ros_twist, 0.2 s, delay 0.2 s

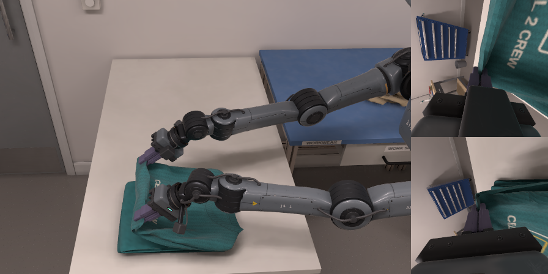R 874 -113 948, 77 1 -64, -64 0 -77, 6. L 874 107 948, 76 -9 -64, -64 0 -77, 8. Base. Camera 765 843 1845, -6 -76 -64, -100 7 2

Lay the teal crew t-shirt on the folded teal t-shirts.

right_twist: {linear: {x: 0.023, y: -0.001, z: -0.037}, angular: {x: -0.03, y: -0.12, z: 0.00}}
right_gripper: {position: 0.005}
left_twist: {linear: {x: 0.020, y: -0.002, z: -0.040}, angular: {x: 0.00, y: -0.14, z: 0.00}}
left_gripper: {position: 0.005}
cmd_vel: {linear: {x: 0.000, y: 0.000}, angular: {z: 0.00}}
